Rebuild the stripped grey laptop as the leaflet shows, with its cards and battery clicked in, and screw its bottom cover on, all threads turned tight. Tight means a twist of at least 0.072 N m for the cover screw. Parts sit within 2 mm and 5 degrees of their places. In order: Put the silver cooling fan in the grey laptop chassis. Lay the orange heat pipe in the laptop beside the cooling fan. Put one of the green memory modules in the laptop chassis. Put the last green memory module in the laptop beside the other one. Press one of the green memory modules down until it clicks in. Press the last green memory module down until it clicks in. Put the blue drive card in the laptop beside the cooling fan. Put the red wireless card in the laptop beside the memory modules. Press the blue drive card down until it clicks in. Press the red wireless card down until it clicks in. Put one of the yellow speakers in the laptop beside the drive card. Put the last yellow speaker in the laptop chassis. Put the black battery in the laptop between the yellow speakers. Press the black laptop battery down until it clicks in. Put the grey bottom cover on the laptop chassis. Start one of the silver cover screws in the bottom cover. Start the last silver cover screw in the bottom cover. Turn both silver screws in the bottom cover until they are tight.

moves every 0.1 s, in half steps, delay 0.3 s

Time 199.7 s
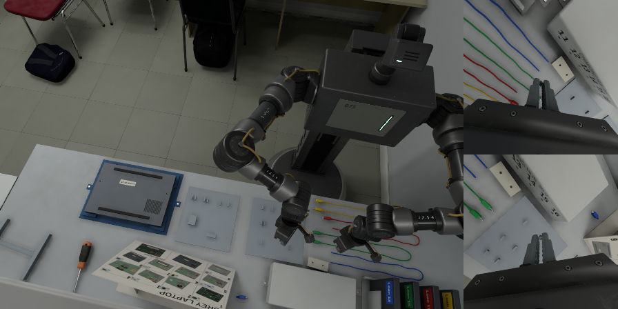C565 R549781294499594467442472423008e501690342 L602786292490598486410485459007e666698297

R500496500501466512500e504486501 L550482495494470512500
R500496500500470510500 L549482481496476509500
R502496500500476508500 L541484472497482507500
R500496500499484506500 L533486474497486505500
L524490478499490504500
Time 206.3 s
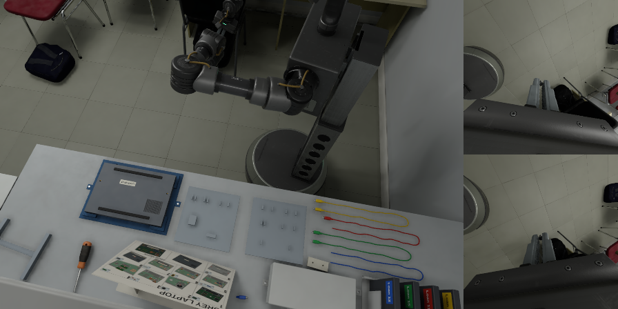C565 R479779551467594506410467528008e534686590 L464779480475595520440468574007e459692413

B534502569
B537503576
L499502496 B539503579
R500500496 B541503580
B542504582
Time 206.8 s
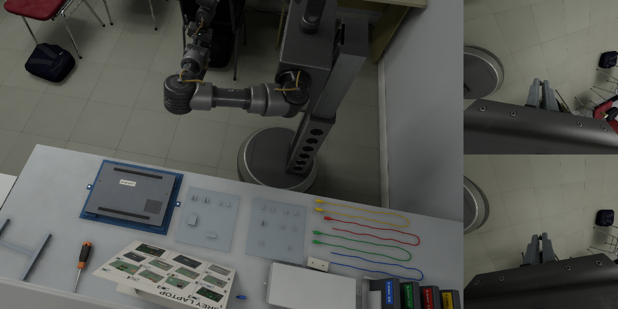C565 R447779530467594499406467509008e493686579 L447779457471595515426468559007e457692391

B544504585
B544504585
B544504585
B544504583
B544504582
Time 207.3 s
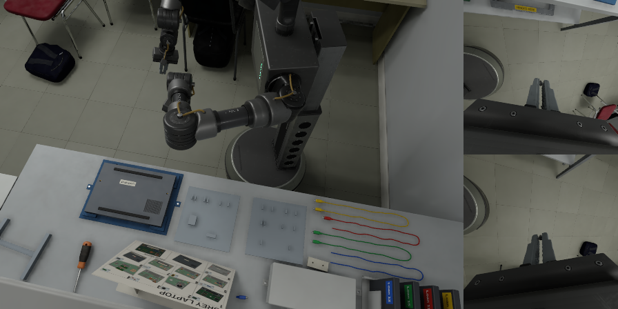C565 R411779488469594490408467481008e440686549 L433779419468595505412468535007e461692359

B542504579
B541504576
L503498499 B539504570
B536503566
R502498501 L502498501 B533503560
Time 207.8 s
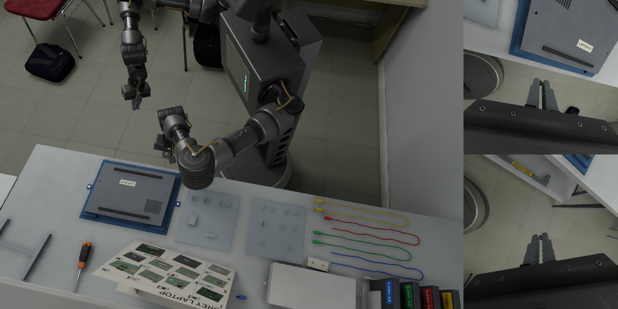C565 R388779435473594480418467453008e397686502 L430779376468595495405468505007e476692328

B531503557
B528502551
L500500500 B524502542
R500498503 B520502536
B516502531
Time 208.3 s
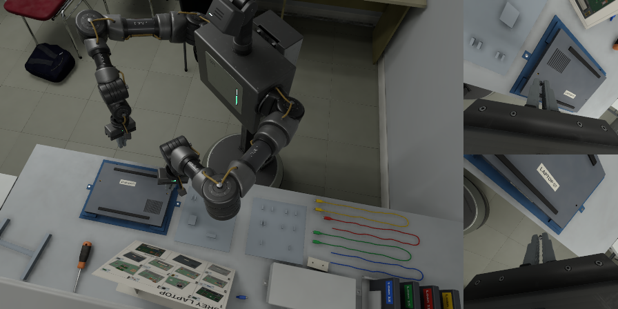C565 R382779389479594474433467434008e374686456 L438779343470595487407468481007e495692308

B512502523
L500498503 B508501515
R498500504 L498498504 B504501508
hold
hold
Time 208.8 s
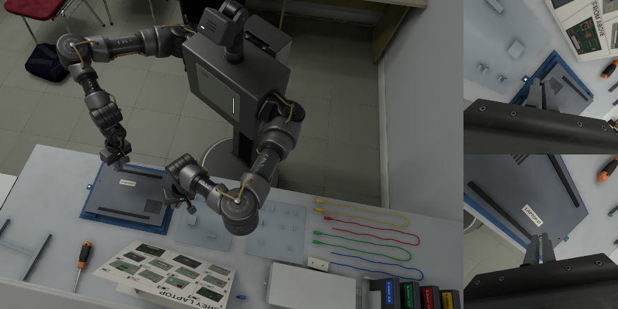C565 R384779364483594472442467425008e367686430 L445779326472595484410468469007e506692299

hold
hold
R501500499
hold
hold
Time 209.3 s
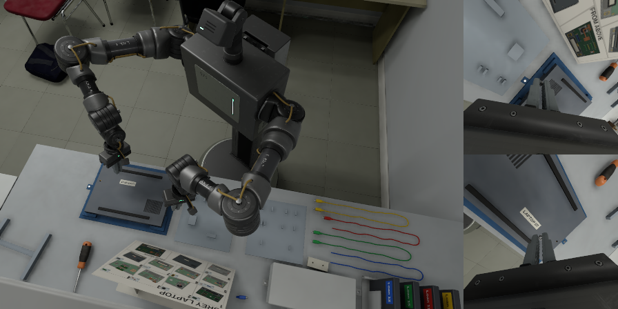C565 R383779363483594471443467425008e366686428 L445779325472595483411468468007e506692299

R484502500504496499500 L495500510504488499500e485486510 B500500500
R469504498509492498500 L489502518507476499500e470474521
R445508495516488494500 L483504523509466498500e459480526
R429510496519484491500 L480504526510462496500e459494523
R418512495522482491500 L480504528513460497500e460502522
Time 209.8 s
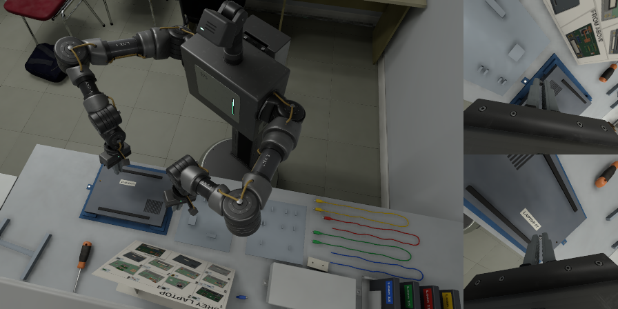C565 R383779362483595472444468424008e366686428 L445779325473595484411469465007e506692299

R421518495522480491500 L483506529513460497500
R435526496522480491500 L484504527513460497500e465498523
R448536498520482493500 L481504527513460497500e464484529
R465540499516486494500 L481504527511460498500e467486526
R476540500512488495500 L483506529511460498500e472502519
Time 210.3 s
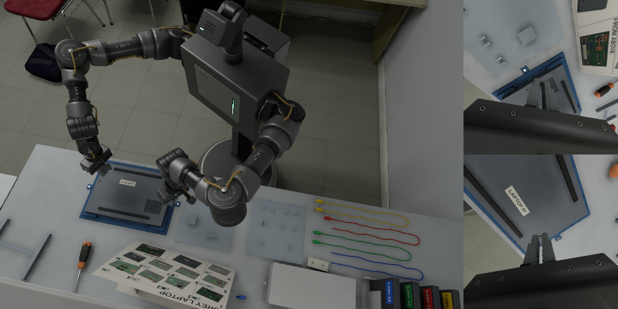C565 R366782361493599486453484413007e366688427 L441780332481597485427476437007e496690305

R487536501507492496500 L484508527511460498500e473510518
R494528500506496498500 L483508526513460497500e475514517
R497520500 L484510525512460495500
R500516500 L486512523510460496500e476506518
L486514523510460496500e476500521
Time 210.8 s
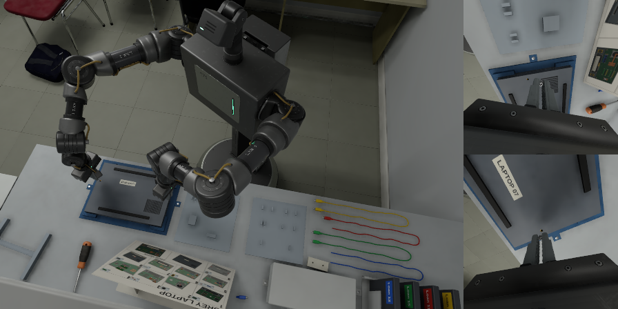C565 R358792361500600499464499407007e370695417 L436782339487599489453485413007e488689311

R501504502 L487516522509458495500e478508517
L492522518509458495500e481522512
L493528514506460495500e481526512
L495528510506464495500
L495526510506466495500
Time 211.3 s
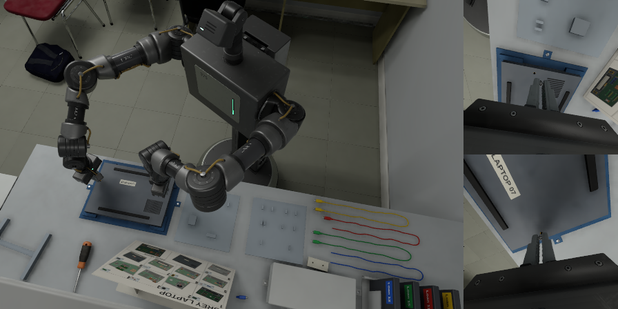C565 R357795361500600500464500407007e371698415 L433785344494600495485494401007e482691315

L497524508505474496500
L497524505503482497500
L500522503502490499500
L500518500
hold
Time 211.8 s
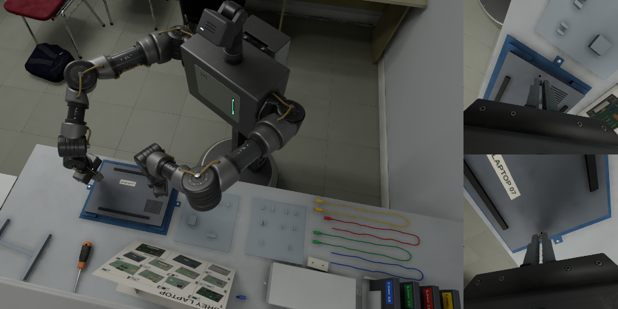C565 R357795361500600500464500407007e371698416 L431791347500600500516500401007e478698317

hold
hold
hold
hold
L500500500
hold
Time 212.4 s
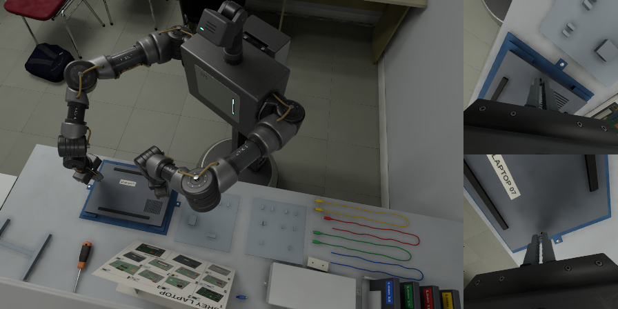C565 R357795361500600500464500407007e371698416 L431795347500600500520500402007e478701317

hold
R499504498500498500500 L500506500
R499510498 L500510500
R499512498 L499512498
R499512498 L499510498
R499510498 L500508500
R500508500 L501508502
R500506500 L500508500
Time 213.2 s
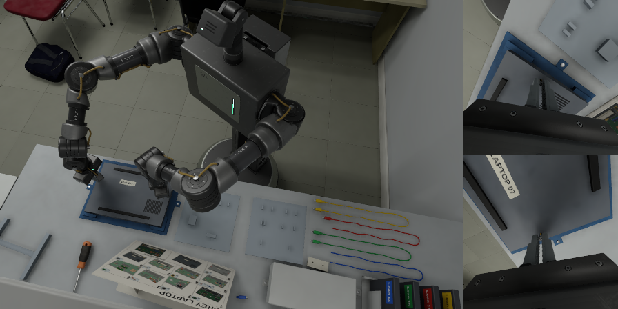C565 R357797361500600500465500406007e371699415 L431797347500600500520500402007e478702317

R500506500 L500508500
R500506500 L500506500
R503506500 L500506500
R501504502
hold
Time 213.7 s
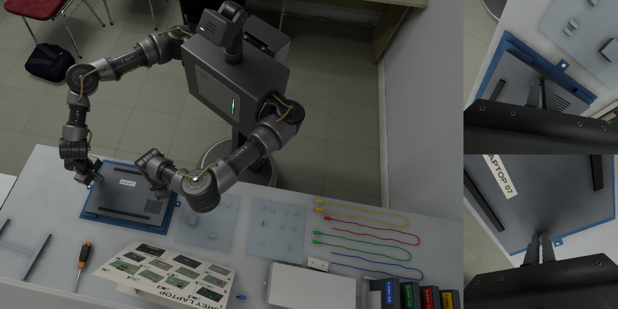C565 R357799361500600500465500406007e371700415 L431799347500600500520500402007e477703317

hold
R501504502500544500500 L501504502500546500500
R500504500500590500500 L500504500500590500500e494480508
R500504500500616500500 L500504500499616498500
R500504500500620500500 L501504502499618498500
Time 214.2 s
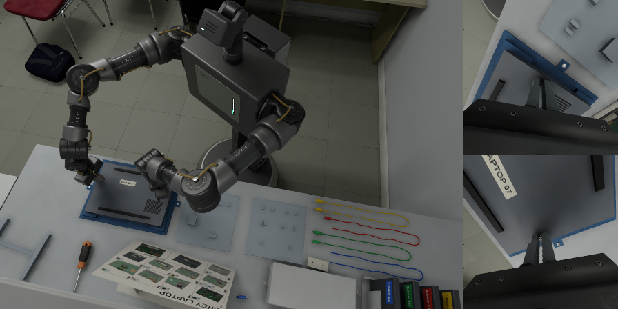C565 R357799361500600500465500406007e371701415 L431799347500600500520500402007e477704317

R500504500500622500500 L501504502500620500500e492470515
R500504500500620500500 L501504502500620500500
R500504500500620500500 L501504502500622500500
R500504500500620500500e497512500 L501504502499620498500
R500504500500620500500e502498499 L501504502499620498500
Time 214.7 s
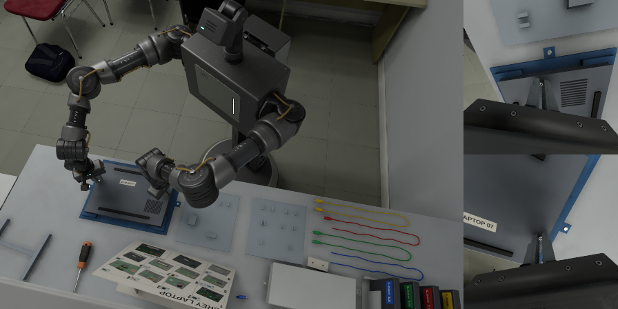C565 R357799361500600500405500468007e369706416 L431799347500600500438500422007e476698320

R500504500500620500500 L501504502499620498500
R500504500500622500500e498502501 L501504502502620499500e495486510
R500504500500622500500e498500501 L501504502500620497500e497496505
R500504500500620500500 L501504502500620497500e500502500
R500504500500620500500e497502500 L501504502500620497500
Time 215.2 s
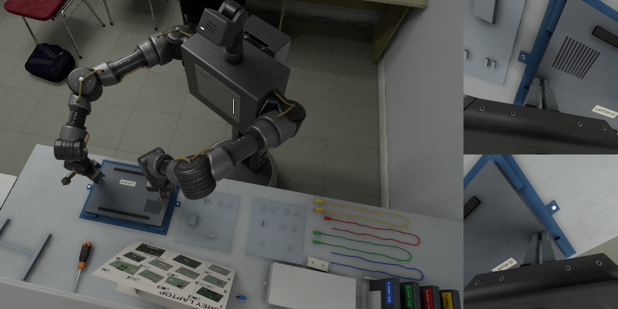C565 R357799361500600500422500563007e369709416 L431799347499600499401500512007e474691324

R500504500500620500500e500496500 L501504502502620499500e498500501
R498504501500622500500 L501504502500622500500e500500500
R498504501500620500500e500502500 L501504502500620500500e502508496
R498504501500620500500 L501504502499620498500e502506496
R498504501500620500500e502500499 L501504502499620498500e502508496
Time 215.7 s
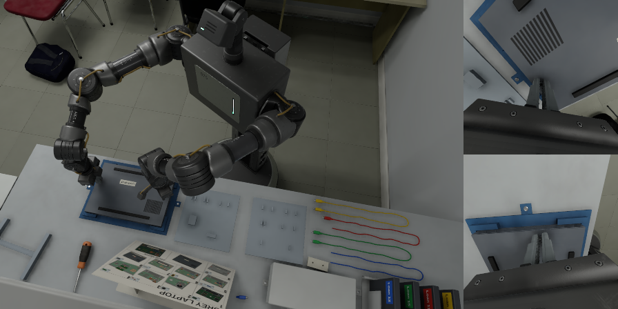C565 R357799361500600500513500599007e369709416 L431799347500600499457500590007e473689325

R500504503500620500500e502498499 L501504502500620497500e500504500
R500504503500620500500e502498499 L503504500502620499500e500502500
R501504502502620499500e502502499 L503504500502620499500e500506497
R501504502502620499500e500504497 L503504500500620500500
R501504502500622500500e500504500 L503504500499620498500e498504501
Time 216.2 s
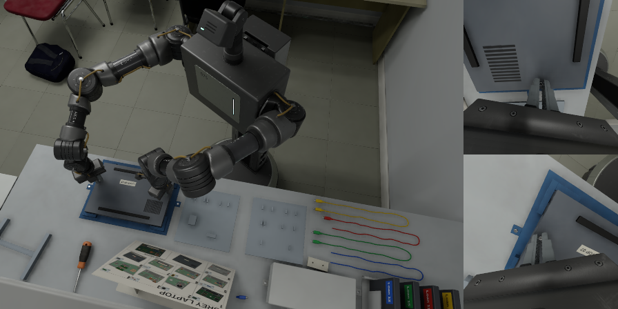C565 R357799361500600500591500541007e369709417 L431799347499600499554501584007e473690324

R501504502500620500500e497500500 L501504502499620498500
R501504502500614500500 L500504500500614497500
R501504502500574500500 L500504500502576499500
R501504502500534497500 L500504500500534500500
hold
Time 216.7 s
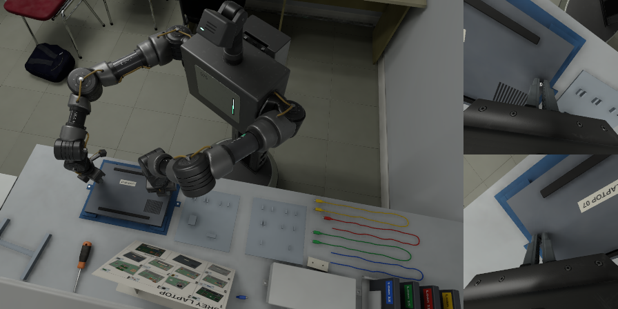C565 R357799361500600500583500444007e369709417 L431799347499600500600501499007e473690325

hold
hold
R500500500500500500500 L500500500
hold
hold
